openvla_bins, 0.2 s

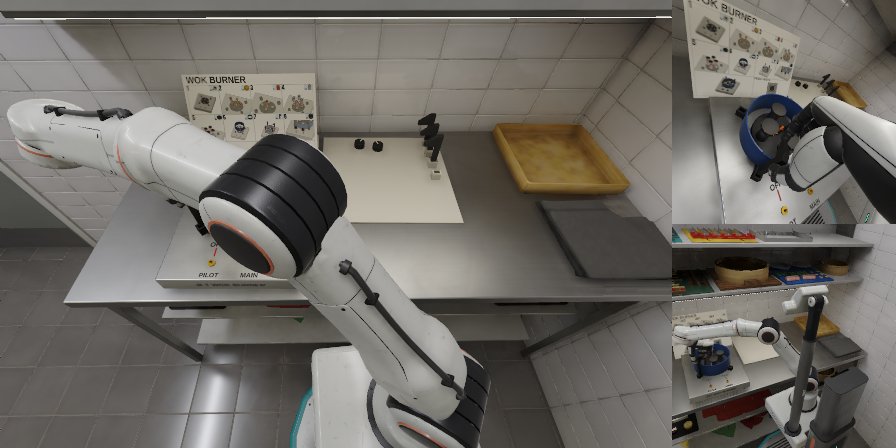R -344 -76 704, -5 56 83, 70 -57 43, 31, tips 21 31 176, 21 103 178, 9 64 89, -14 61 80, -31 59 72. Base. Camera 711, 0 -61 -80

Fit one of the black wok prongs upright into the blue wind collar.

126 128 127 128 128 128 29 128 128 128 128 128 128 128 128 128 128 128 128 128 128 128 128 128 128
